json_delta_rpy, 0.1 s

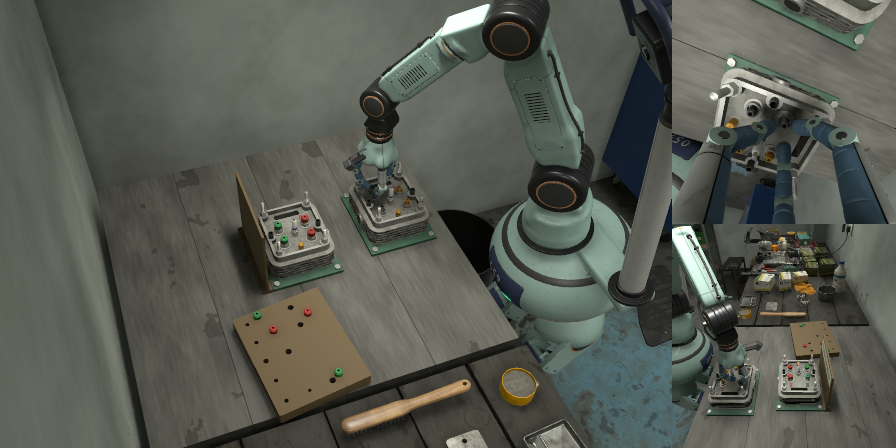R 275 -247 106, 2 2 -100, -14 -99 -2, 23, tips 0 -20 146, 17 10 146, -17 10 147. Base. Camera 791 885 1287, -24 -64 -73, -94 34 1

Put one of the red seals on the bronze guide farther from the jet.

{"arm": {"position": {"x": -0.5, "y": -0.3, "z": 14.0}}}
